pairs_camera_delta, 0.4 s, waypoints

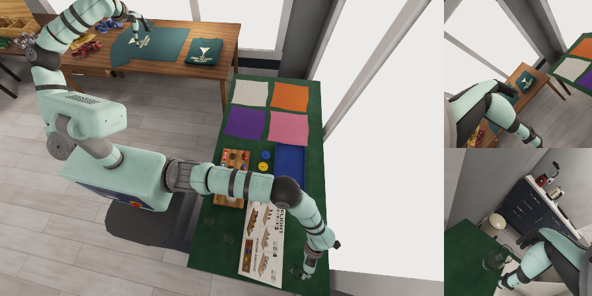R 338 479 818, 6 48 88, -35 83 -43, 68, tips 12 -1 105, 18 79 105, 4 79 105. L -321 -454 812, 6 48 87, -24 86 -46, 81, tips 13 10 103, 18 -89 104, 3 -90 105. Base. Camera 1129, -6 -48 -87

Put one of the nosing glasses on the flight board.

R: position x=-7 y=+35 z=+6 rotation rx=-0.3 ry=+0.4 rz=+0.7 grip=+1 thumb thumb_x=+0 thumb_y=+0 thumb_z=+0 index index_x=+0 index_y=+0 index_z=+0 middle middle_x=+0 middle_y=+0 middle_z=+0 | L: position x=+0 y=+0 z=+0 | base forward=+0 left=+0 turn_left=+0.0
